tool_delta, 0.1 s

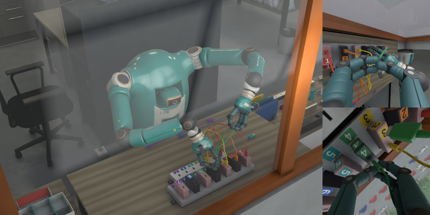R 189 1123 1208, 47 84 -27, 87 -49 0, 0, tips 0 -3 142, 12 11 147, -12 -3 141. L 269 976 1277, -43 71 -55, -65 -67 -35, 0, tips 0 7 129, 12 -4 130, -12 -2 130. Base. Camera 1233, -2 55 83, 100 4 0

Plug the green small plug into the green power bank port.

R500499501500500500501t500532474i500465480m500482488 L500500500500500500501t500488492i500510494m500509494 B500500500
